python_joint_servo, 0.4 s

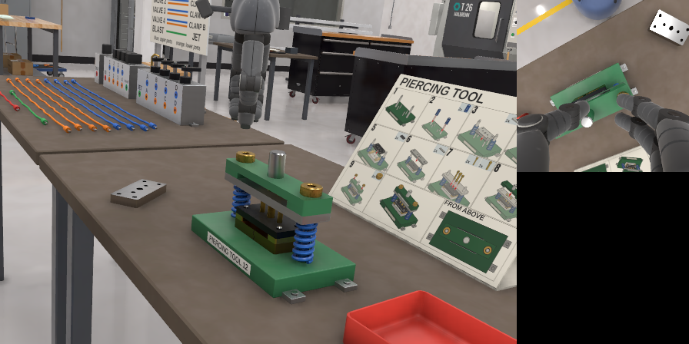R joints 126 31 -120 100 -74 27 86, 788 -177 217, 0 0 -100, 35 94 0, 37, tips 0 -31 176, 15 29 178, -15 29 178. Torso joints 674. Base. Camera 469 -971 360, 39 88 -27, 92 -38 10
arm.servo_j([2.193, 0.534, -2.103, 1.746, -1.290, 0.479, 1.492])
arm.gripper.move(0.037)
arm.move_thumb(0.000, -0.031, 0.176)
arm.move_index(0.015, 0.029, 0.178)
arm.move_middle(-0.015, 0.029, 0.178)
torso.move(0.674)
base.move(0.000, 0.000, 0.000)

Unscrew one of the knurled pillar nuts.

arm.servo_j([2.195, 0.542, -2.102, 1.752, -1.289, 0.477, 1.493])
base.move(0.020, 0.021, 0.022)
